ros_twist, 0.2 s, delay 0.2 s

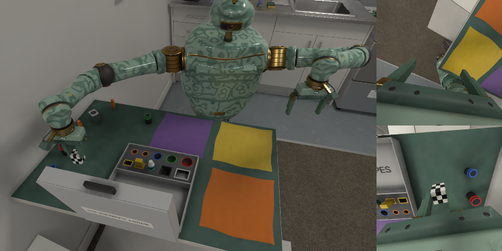R 534 -593 127, 0 -1 -100, -10 -99 1, 33. L 410 275 208, 0 0 -100, 0 -100 0, 110. Base. Camera 1104 -216 798, -73 4 -69, 4 100 1

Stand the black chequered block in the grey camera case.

right_twist: {linear: {x: 0.009, y: 0.185, z: -0.001}, angular: {x: -0.01, y: 0.02, z: -0.07}}
right_gripper: {position: 0.023}
left_twist: {linear: {x: 0.000, y: 0.000, z: 0.000}, angular: {x: 0.00, y: 0.00, z: 0.00}}
left_gripper: {position: 0.110}
cmd_vel: {linear: {x: 0.000, y: 0.000}, angular: {z: 0.00}}
